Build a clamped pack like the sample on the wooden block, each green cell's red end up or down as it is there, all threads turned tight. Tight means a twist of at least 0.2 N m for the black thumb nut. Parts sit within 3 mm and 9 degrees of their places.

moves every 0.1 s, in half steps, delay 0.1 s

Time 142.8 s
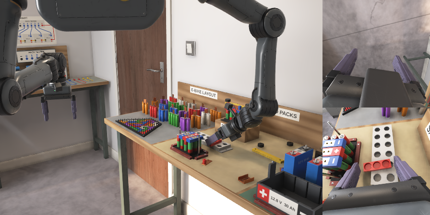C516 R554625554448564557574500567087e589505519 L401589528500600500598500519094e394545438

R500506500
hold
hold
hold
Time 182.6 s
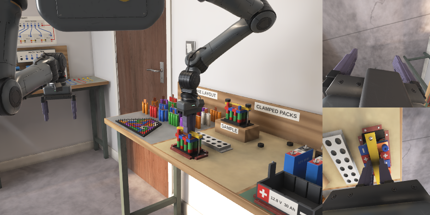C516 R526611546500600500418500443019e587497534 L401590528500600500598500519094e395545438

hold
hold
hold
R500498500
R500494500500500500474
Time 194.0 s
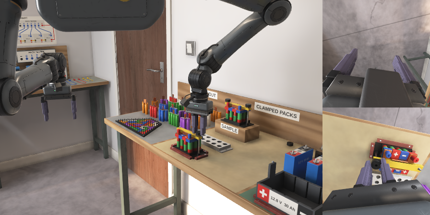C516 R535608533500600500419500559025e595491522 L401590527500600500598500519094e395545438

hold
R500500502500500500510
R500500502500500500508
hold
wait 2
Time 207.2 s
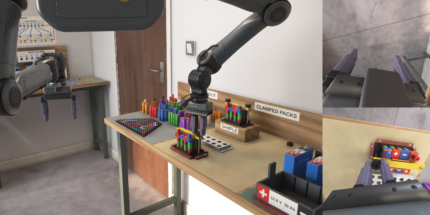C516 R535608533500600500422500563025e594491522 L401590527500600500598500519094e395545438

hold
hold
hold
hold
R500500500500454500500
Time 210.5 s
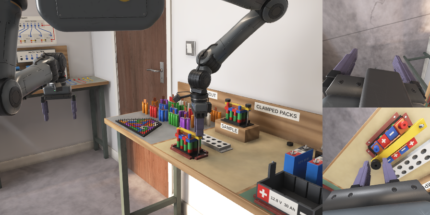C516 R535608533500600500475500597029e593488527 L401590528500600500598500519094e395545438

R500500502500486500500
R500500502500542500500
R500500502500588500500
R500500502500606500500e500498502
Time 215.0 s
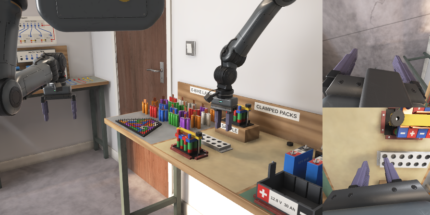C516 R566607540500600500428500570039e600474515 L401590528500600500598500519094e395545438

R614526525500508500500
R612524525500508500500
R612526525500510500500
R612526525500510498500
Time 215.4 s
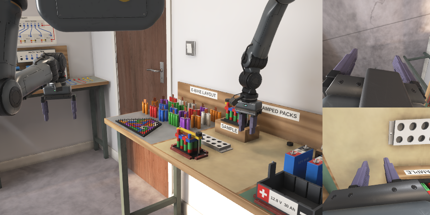C516 R592613546500600500433500574039e600475515 L401589528500600500598500519094e395545438

R612526527500508498500
R612526527500508500500
R612526525500510500500e484544523
R606526524500508498500e479554526
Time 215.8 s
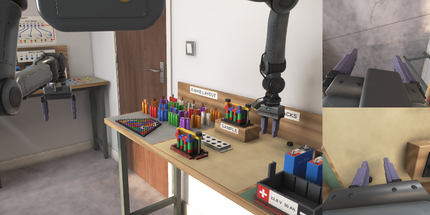C516 R617619551499600499439500579039e597484518 L401589528500600500598500519094e395545438

R598524528502506498500e473566528
R581524516500508498500
R563520512500506498500
R533512507
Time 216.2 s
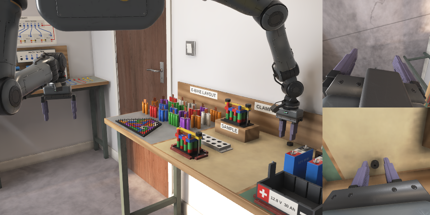C516 R634624556499600500442500582039e590499524 L401590528500600500598500519094e394545438

R512504501
hold
hold
R500514500
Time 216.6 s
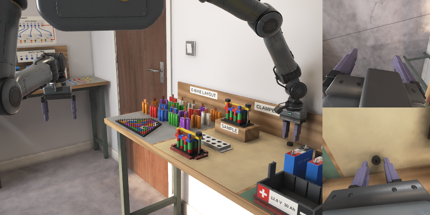C516 R636625556500600500442500582039e589501525 L401590528500600500598500519094e394545438

R502526500
R500526500
R500518500500500500478
R502510500
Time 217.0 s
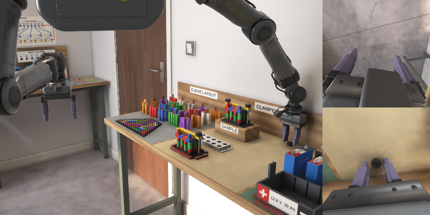C516 R636630556500600500443500582039e584509527 L401590528500600500598500519094e394545438

hold
hold
hold
hold
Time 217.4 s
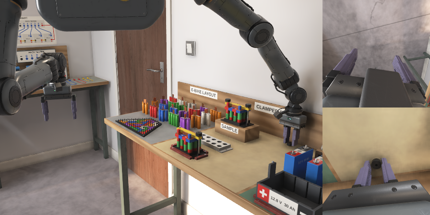C516 R636630556500600500442500582025e583510527 L401590528500600500598500519094e394545438

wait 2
R500498500
R500490500500500500490
R500478500500498500500
R490456501500482500500
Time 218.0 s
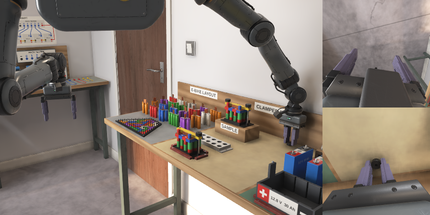C516 R636629556500600500442500582025e586506526 L401589528500600500598500519094e395545438

R476436502500462500500
R458434502500434500500
R438448500500406502500
R426462499500392502500
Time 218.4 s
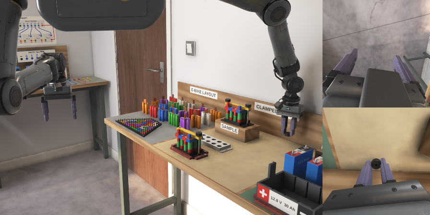C516 R629616556501600500415500553025e597484520 L401590528500600500598500519094e395545438

R426470501500390502500
R428474501498390500500
R428476501498390500500
R427476503500390502500
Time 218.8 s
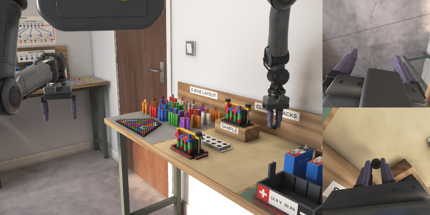C516 R613609556501600500404501471025e599475516 L401590528500600500598500519094e395545438

R427478503500390502500
R428482501500390500500
R428486501500388500500
R430492499500388500500
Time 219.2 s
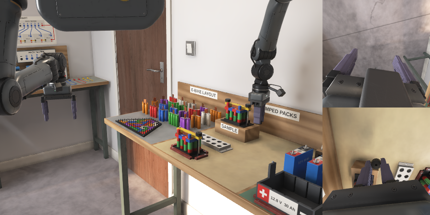C516 R596604557500600500459500409025e600472515 L401590528500600500598500519094e394545438

R429494503500390500500
R428494501500390500500
R428492501500390502500
R430494501500390500500
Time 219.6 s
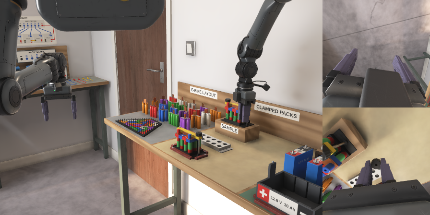C516 R581603557500600500542500409025e600473516 L401590528500600500598500519094e394545438

R429494503500390500500
R430492501500390500500
R430494501500390500500
R430494501500390500500
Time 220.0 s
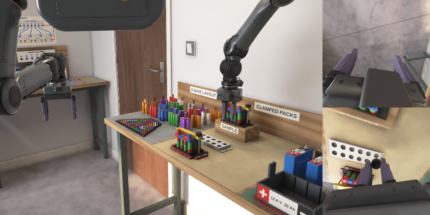C516 R565601557500600500596500471025e598477519 L401590528500600500598500519094e394545438

R427494503500388500500
R430494501500388500500
R430494501498390500500e483526534
R428496501500390500500
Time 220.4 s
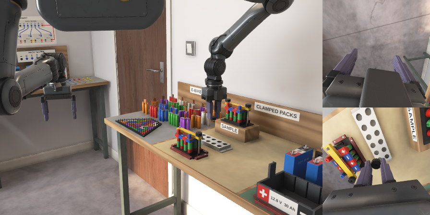C516 R549600557500600500584500554025e595483525 L401590528500600500598500519094e394545438

R427496503500390500500
R428498499498390500500
R429500503500390500500
R434504502500394500500
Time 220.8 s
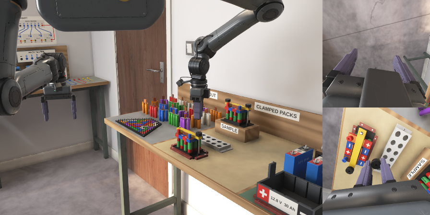C516 R533599558500600500515500599025e589491533 L401589528500600500598500519094e394545438

R436506500500402500500e463524547
R444508501500416500500
R458512502500432500500
R476520500498458500500
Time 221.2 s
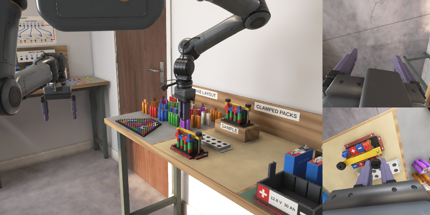C516 R519601558500600500447500585025e582496542 L401589528500600500598500519094e394545438

R492524499
R500516500
hold
R500500500
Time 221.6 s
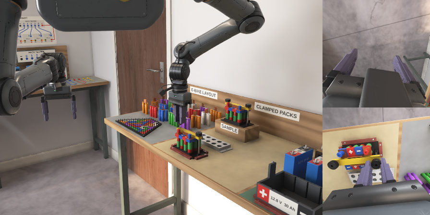C516 R517604558500600499437501578025e580498543 L401590528500600500598500519094e394545438

hold
hold
R500504500
R498510502
R498512502
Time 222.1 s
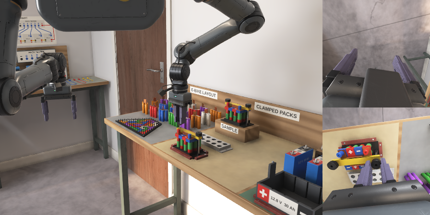C516 R517605558500600500437501578025e580499543 L401590528500600500598500519094e395545438

R498512500502502500500
R500508500502540500500
R500504500500586500500
R500500502500610500500
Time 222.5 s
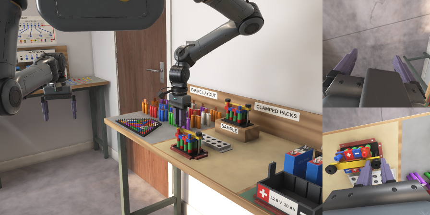C516 R517607558500600500456500590025e580500542 L401590527500600500598500519094e395545438

R500500502500614500500
R500500502500614500500
R500500502500616500500
R500500502500616500500e501506494
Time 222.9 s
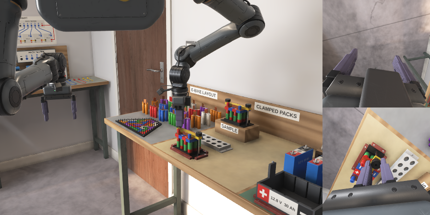C516 R517607558500600500541500591025e580503539 L401590527500600500598500519094e395545438

R500500504502616500500
R500500504502616500500
R500500504500616500500
R500500504500616500500
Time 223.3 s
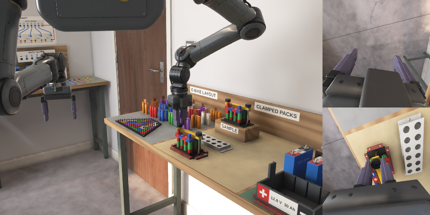C516 R517607558500600500597500526025e580504538 L401590527500600500598500519094e395545438

R502500504502616500500
R502500504502614498500
R502500504500614498500
R502500504500616500500e501506494
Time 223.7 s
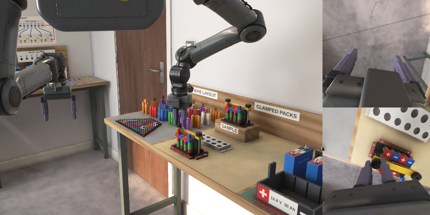C516 R517607558500600500581500442025e581507535 L401590527500600500598500519094e395545438

R502500504500616500500
R502500502500616500500
R502500502500616498500
R502502502500614500500
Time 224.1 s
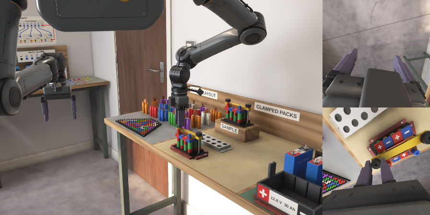C516 R517607558500600500505500400025e581509533 L401590527500600500598500519094e395545438

R502500502500614500500
R502500502500616500500
R502502500500616500500e499506494
R502502500500616500500
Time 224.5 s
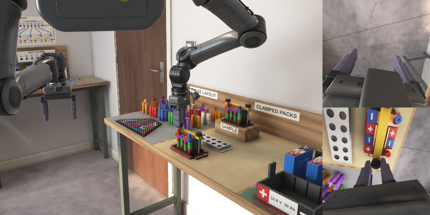C516 R517608558500600500426500433025e581511531 L401590527500600500598500519094e395545438

R500500500500616500500
R500502500500616500500
R500502500500610500500
R500502500500574500500
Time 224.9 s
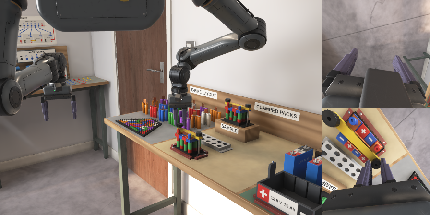C516 R517608558500600500401500515025e580514528 L401590528500600500598500519094e395545438

R500500500500530500500
hold
hold
R500500500500498500510
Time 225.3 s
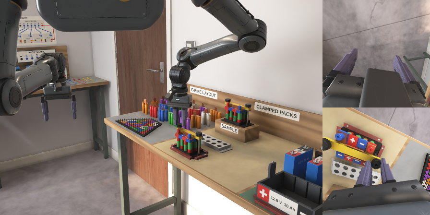C516 R517608558500600500407500537025e580514528 L401590528500600500598500519094e395545438

R500500500500500500509
R500500500500500500500
hold
R500502500500496500500
R500500500500460500500
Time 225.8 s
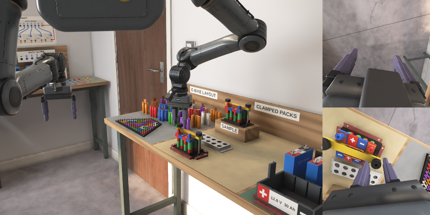C516 R517608558500600500407500536034e580514528 L401590528500600500598500519094e395545438

R498500500500416500500
R500500500500394500500
R500500500500388500500
R500500500500386500500
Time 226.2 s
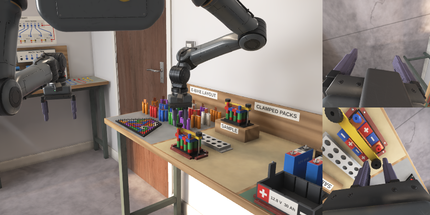C516 R517608558500600500407500463034e580512530 L401590528500600500598500519094e395545438

R500500500500386500500e500484516
R500500500500388500500
R500500500500388500500
R500500498500386500500
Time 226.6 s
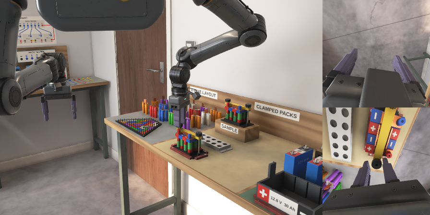C516 R517608558500600500468500405034e581509532 L401590528500600500598500519094e395545438

R500500500500386500500
R500500502500388500500
R500500500500388500500
R502500500500386500500
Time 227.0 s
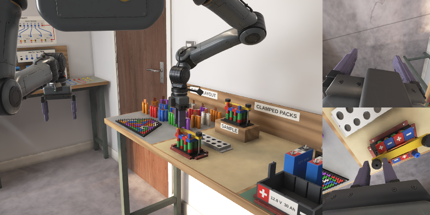C516 R517608558500600500552500414034e581507535 L401590528500600500598500519094e394545438

R500500500500386500500
R500500500500388500500
R500500500500388500500e499488514
R500498500500386500500
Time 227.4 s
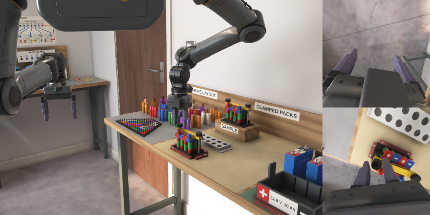C516 R517608558500600500599500484034e580505537 L401590527500600500598500519094e394545438

R500498500500386500500
R500500500500388500500
R500500500500388500500
R500500500500386502500
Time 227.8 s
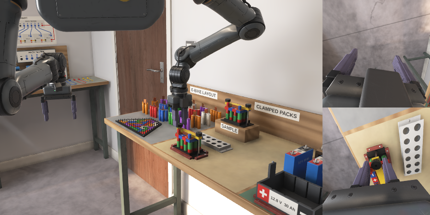C516 R517608558501600500576500566034e580503539 L401590528500600500598500519094e395545438

R500500500500386502500
R500500500500388500500
R498500500500388500483e494488516
R498500500500386500500
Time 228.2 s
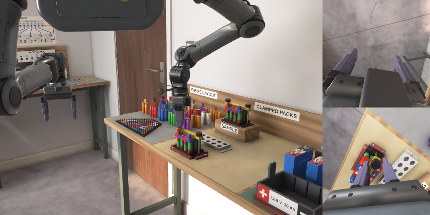C516 R517608558500600500498500600034e580501541 L401589528500600500598500519094e395545438

R500500500500390500500
R500500500500426500500
hold
R500500502500532500500
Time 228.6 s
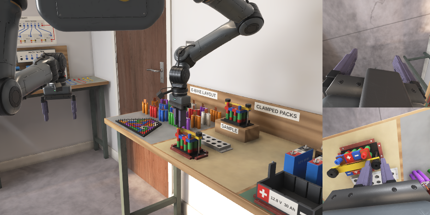C516 R517608558500600500446500584025e579500543 L401590527500600500598500519094e394545438

R500500502500582500500
R500500502500604500500
R500500502500608500500
R500500502500610500500
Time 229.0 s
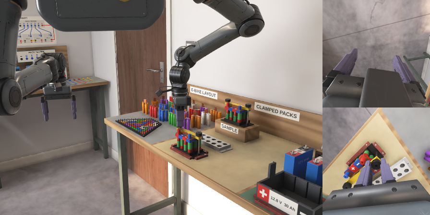C516 R517608558500600500515500599025e580502541 L401590527500600500598500519094e395545438

R500500502500610500500
R500500502500608500500
R500500502500608500500
R500500500500608500500e500504496
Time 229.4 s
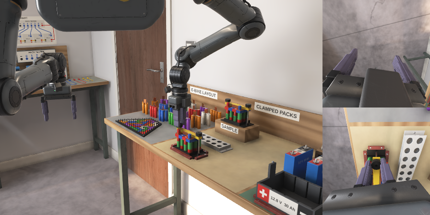C516 R517608558500600500583500555025e580504538 L401590527500600500598500519094e395545438

R500500500500608500500
R500500500500608500490
R500500500500608500500
R500500500500608500500
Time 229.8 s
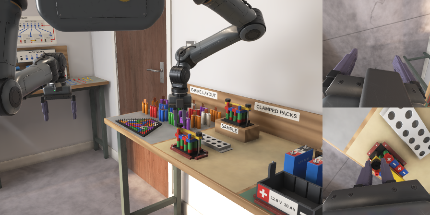C516 R517608558500600500597500475025e581505537 L401590528500600500598500519094e395545438

R500500500500608500500
R500500502500608500500
R500500502500608500500
R500500502500608500500
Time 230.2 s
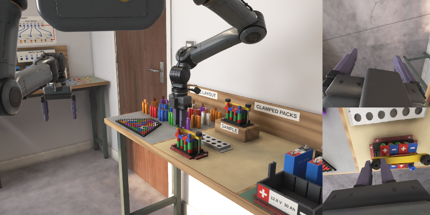C516 R517608558500600500547500412024e581507534 L401590527500600500598500519094e395545438

R500500502500608500500
R500500502500608500500
R500500502500608500500e498506496
R500500502500608500500
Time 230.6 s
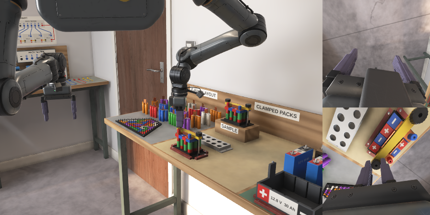C516 R517608558500600500467500406024e581509532 L401590527500600500598500519094e395545438

R500500502500608500500
R500500502500608500500
R500500502500610500500
R500500502500610500500
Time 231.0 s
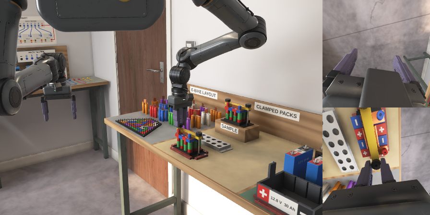C516 R517608558500600500408500462024e580512530 L401590527500600500598500519094e395545438

R500500502500608500500
R500500502500608500500
R500500502500604500510e499506492
R500500502500570500509
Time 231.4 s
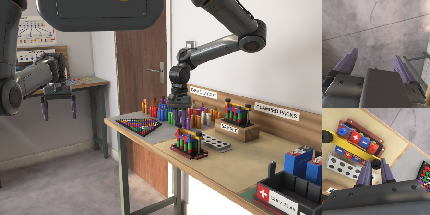C516 R517608558500600500409500541024e580514527 L401589527500600500598500519094e395545438

R500500502500528500500
hold
hold
hold
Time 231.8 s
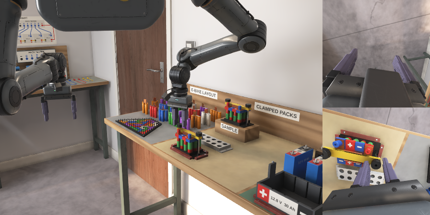C516 R517608558500600500415500553034e580514527 L401590528500600500598500519094e395545438

hold
hold
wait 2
R500500500500454500500
R500500500500408500500
